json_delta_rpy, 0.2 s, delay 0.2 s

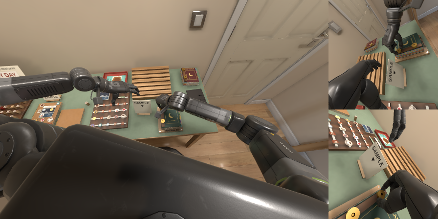R 354 128 77, 0 0 -100, 56 83 0, 9, tips 15 30 124, 15 64 125, 7 45 63, -10 41 57, -22 42 52. L 308 314 164, 0 -1 -100, -72 69 -1, 96, tips 15 23 116, 22 -117 117, 4 -117 119, -13 -118 115, -28 -113 96. Base. Head 17 62. Camera 53 21 668, 45 14 -88, 29 -96 0

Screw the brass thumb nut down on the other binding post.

{"right": {"position": {"x": 0.2, "y": 0.2, "z": 1.3}, "rotation": {"roll": 0.0, "pitch": -0.2, "yaw": -12.5}, "grip": 0.00, "thumb": {"thumb_x": -1.7, "thumb_y": -7.6, "thumb_z": 1.9}, "index": {"index_x": -1.3, "index_y": 6.6, "index_z": 1.9}}, "left": {"position": {"x": -0.6, "y": 0.6, "z": 0.0}}}
